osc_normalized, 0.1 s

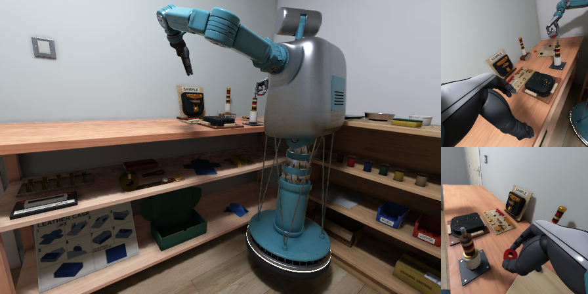R 437 -209 1030, -25 43 -87, 90 44 -4, 14, tips 16 25 124, 15 64 125, 7 45 63. L 356 450 1102, -19 -28 -94, -82 58 0, 81, tips 15 1 124, 21 -95 126, 5 -95 125. Base. Camera -459 1005 996, 70 -67 -24, -68 -73 5

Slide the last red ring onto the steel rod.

[-0.054, 0.126, 0.039, 0.000, 0.002, 0.005, 1.00, 0.000, 0.000, 0.000, 0.000, 0.000, 0.000, 0.000, 0.000, 0.000, 0.000, 0.000, 0.000, 0.000, 0.000, 0.000, -0.68, 0.000, 0.000, 0.000, 0.000, 0.000, 0.000, 0.000, 0.000, 0.000, 0.000, 0.000, 0.000]
